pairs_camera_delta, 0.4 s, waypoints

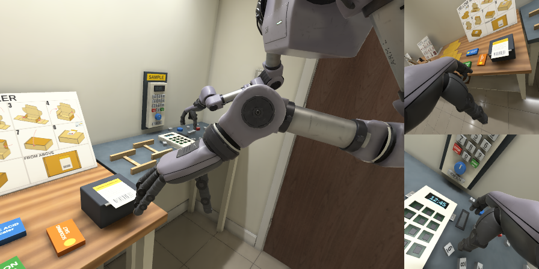R -77 -54 1231, -13 94 31, -73 -31 61, 80, tips 15 -1 125, 25 95 125, 5 94 125, -11 40 66, -27 38 59. L -47 127 398, -13 94 32, 99 14 1, 96, tips 15 12 123, 26 -105 124, 5 -106 125, -16 -106 122, -40 -102 103. Base. Camera 443, 13 -94 -32

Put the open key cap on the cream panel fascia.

R: position x=+9 y=-14 z=+46 rotation rx=-4.4 ry=+38.4 rz=+13.1 grip=+1 thumb thumb_x=+0 thumb_y=-1 thumb_z=+0 index index_x=+0 index_y=+1 index_z=+0 middle middle_x=+0 middle_y=+0 middle_z=+0 ring ring_x=+0 ring_y=+0 ring_z=-1 little little_x=+0 little_y=+0 little_z=+1 | L: position x=+0 y=+0 z=+0 | base forward=+0 left=+0 turn_left=+0.0
